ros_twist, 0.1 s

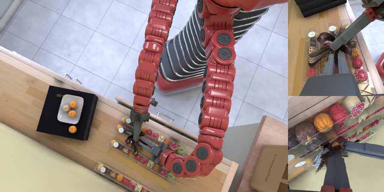R 520 557 63, 34 75 -56, -49 65 58, 0. L 496 585 65, 50 -52 -69, -72 -69 -1, 8. Camera 495 573 1029, -5 -19 -98, -97 25 1

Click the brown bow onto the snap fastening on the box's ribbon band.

right_twist: {linear: {x: 0.001, y: 0.001, z: 0.006}, angular: {x: 0.00, y: 0.00, z: 0.00}}
right_gripper: {position: 0.000}
left_twist: {linear: {x: 0.000, y: 0.000, z: 0.000}, angular: {x: 0.00, y: 0.00, z: 0.00}}
left_gripper: {position: 0.000}
